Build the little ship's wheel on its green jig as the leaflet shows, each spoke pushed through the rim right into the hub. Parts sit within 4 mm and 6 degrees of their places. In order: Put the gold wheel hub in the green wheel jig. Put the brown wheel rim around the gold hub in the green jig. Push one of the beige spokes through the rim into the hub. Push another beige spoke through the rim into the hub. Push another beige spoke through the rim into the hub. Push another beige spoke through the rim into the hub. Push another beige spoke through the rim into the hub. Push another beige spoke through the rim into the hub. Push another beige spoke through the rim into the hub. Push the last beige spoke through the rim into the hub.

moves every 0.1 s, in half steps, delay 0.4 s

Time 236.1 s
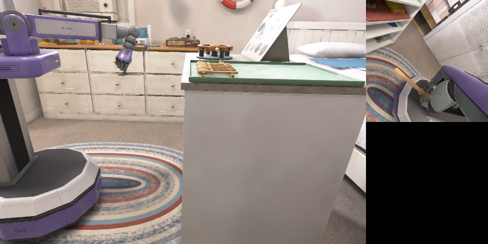C523 R418562574472595515493514401000t513536623i516561622m507533574r492530566l483531559e409507581

R499462498e500462500
R499460498e500460500
R499452498e500454500
R499454498e500456500
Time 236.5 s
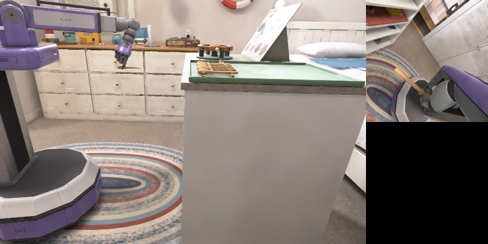C523 R418553574472595515493514401000t513536623i516561622m507533574r492530566l483531559e409498581

R499456498e500458500
R499458498e500460500
R501460497e502462499
R501462497e502462499
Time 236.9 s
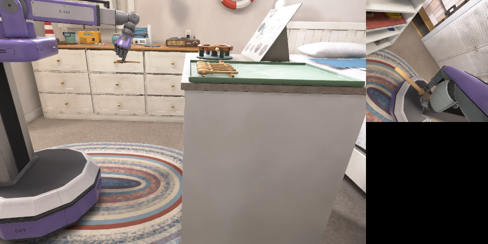C523 R418545574472595515493514401000t514536622i516561622m507533574r492530566l483531559e409489581

R499458498e500458500
R498454496e498454501
R498450496e500452500
R499456498e500458500
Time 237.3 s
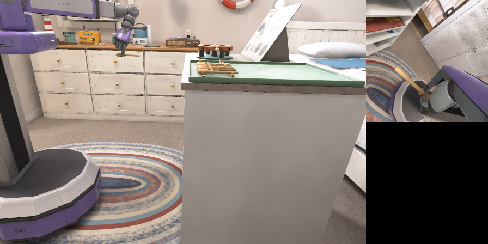C523 R418537574472595515493514401000t514536622i516561622m507533574r492530566l483531559e409482581

R499458498e500460500
R499462498e503462501
R499468498e500468500
R499476498e500474500
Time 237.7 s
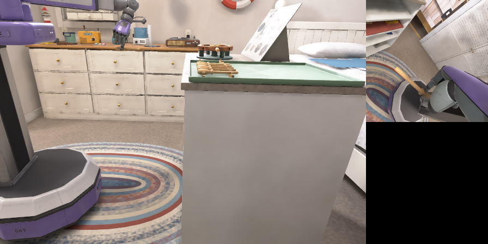C523 R418527574472595515493514401000t514536622i516561622m507533574r492530566l483531559e409472581

R499482498
hold
hold
hold
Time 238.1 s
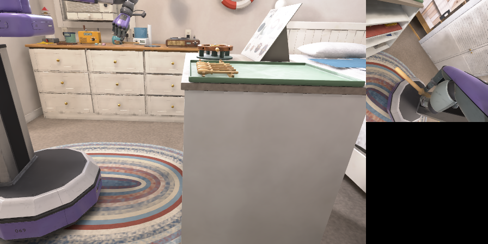C523 R418521574472595515493514401000t514536622i516561622m507533574r492530566l483531559e409466581

hold
hold
B505500500
B514500500
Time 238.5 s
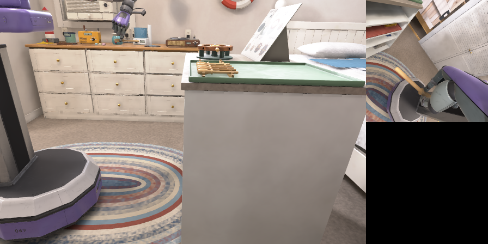C523 R418519574472595515493514401000t514536622i516561622m507533574r492530566l483531559e409465581

B524500500
B534500500
B542500499
B550500499
B554500500
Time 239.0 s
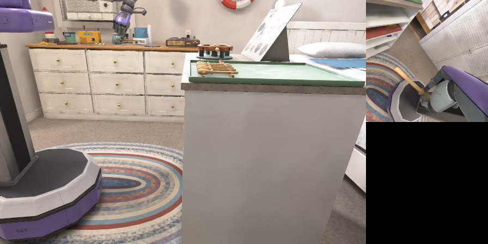C523 R421519575472595515493514401000t514536622i516561622m507533574r492530566l483531559e414465582

R501498497 B559500500
B562500499
B562500499
B561500500
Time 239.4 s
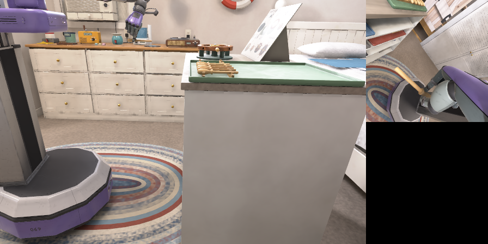C523 R440519577472595515493514401000t514536622i516561622m507533574r492530566l483531559e434465585

B558499500
B553499499
Rt503508497 B546500499
B538500500
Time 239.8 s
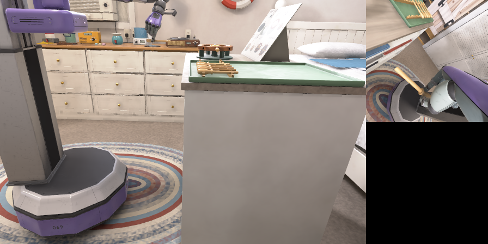C523 R467519580472595515493514401000t514536622i516561622m507533574r492530566l483531559e461465588

B529500500
B520500500
hold
hold
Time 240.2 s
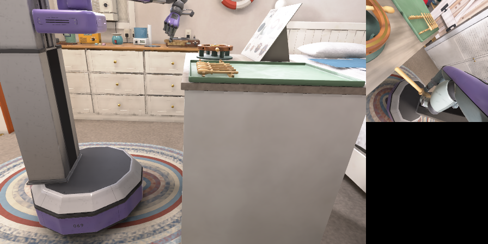C523 R488519583472595515493514401000t515536622i516561622m507533574r492530566l483531559e481465590

hold
hold
Rt500508498
hold
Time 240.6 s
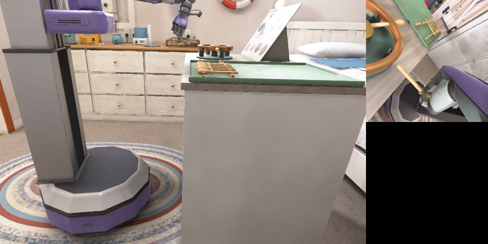C523 R495519583472595515493514401000t515536622i516561622m507533574r492530566l483531559e485464590

hold
hold
Rt501509497
hold
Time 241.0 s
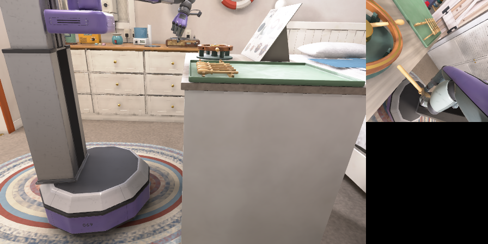C523 R495519583472595515493514401000t515536623i516561622m507533574r492530566l483531559e486465590

hold
hold
hold
hold
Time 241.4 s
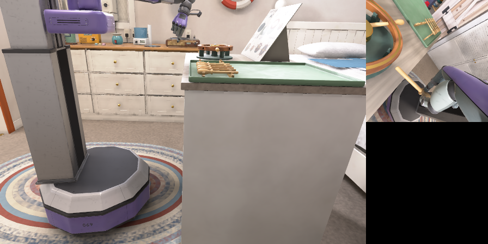C523 R495519583472595515493514401000t514536623i516561622m507533574r492530566l483531559e486465590

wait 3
R501512497499502498500
R503526496501504497500
R503534496501504497500
R500532496501504497500
R500520496
hold
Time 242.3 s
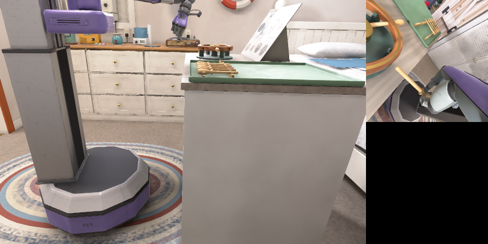C523 R495521583473595515492514401000t514536623i516561622m507533574r492530566l483531559e486467590

hold
hold
hold
hold
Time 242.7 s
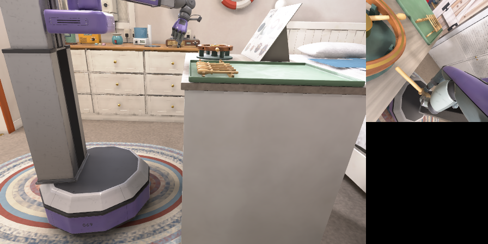C523 R495526583474595516490514402000t514536623i516561622m507533574r492530566l483531559e486470590

hold
R504498498499500498500
R510498497
R513498498501498497500
R513498498
R512498496
R510500497
R505500497
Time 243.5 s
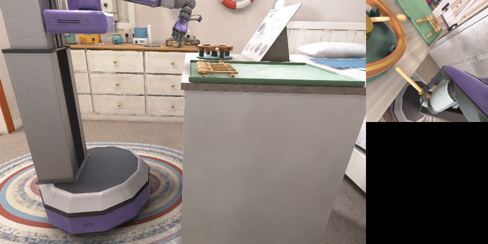C523 R497526583475595516490514401000t514536623i516561622m507533574r492530566l483531559e487470590

hold
hold
R508498498
R517500498499502498500
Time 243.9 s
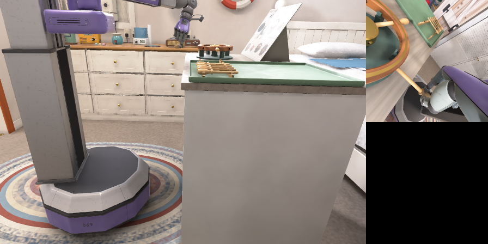C523 R499526583475596516491515401000t514537622i516561622m507533574r492530566l483531559e488470590

R534500496
R547500496
R552498496
R549498495
